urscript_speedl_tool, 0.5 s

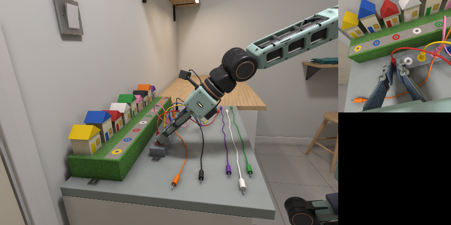R -29 244 537, -70 70 13, 21 2 98, 10. Base. Camera 303, -2 31 95, 100 5 0

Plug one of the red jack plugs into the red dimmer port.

speedl(in_tool([0.005, 0.000, -0.005, 0.00, 0.01, 0.00]), a=5)
rq_move(207)
set_base([0.000, 0.000, 0.000])
